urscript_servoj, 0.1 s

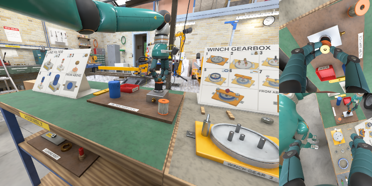R joints 100 55 -18 91 -55 110 -106, 366 -109 467, -10 62 -78, 99 17 1, 126, tips 0 -75 146, 12 74 147, -12 74 147. L joints 86 60 -59 59 -94 97 -166, 592 367 120, 0 0 -100, -100 7 0, 18, tips 0 19 145, 12 -17 146, -12 -16 146. Torso joints 470. Base. Head 46 17. Camera 172 67 205, 66 69 -30, 72 -70 0
servoj([1.7505, 0.9595, -0.3172, 1.5887, -0.9564, 1.9136, -1.8561]) # right
rq_move(0) # right
set_thumb([0.000, -0.075, 0.146]) # right
set_index([0.012, 0.074, 0.147]) # right
set_middle([-0.012, 0.074, 0.147]) # right
servoj([1.4975, 1.0432, -1.0281, 1.0354, -1.6402, 1.6882, -2.8996]) # left
rq_move(218) # left
set_thumb([0.000, 0.019, 0.145]) # left
set_index([0.012, -0.017, 0.146]) # left
set_middle([-0.012, -0.016, 0.146]) # left
set_torso([0.470])
set_base([0.000, 0.000, 0.0000])
set_head([0.8012, 0.3035])

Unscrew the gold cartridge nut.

servoj([1.4987, 1.0417, -1.0280, 1.0323, -1.6411, 1.6878, -2.8978]) # left
rq_move(251) # left
set_thumb([0.000, -0.004, 0.135]) # left
set_index([0.012, -0.002, 0.140]) # left
set_middle([-0.012, 0.000, 0.140]) # left
set_base([0.000, 0.000, 0.0001])
set_head([0.7987, 0.3026])
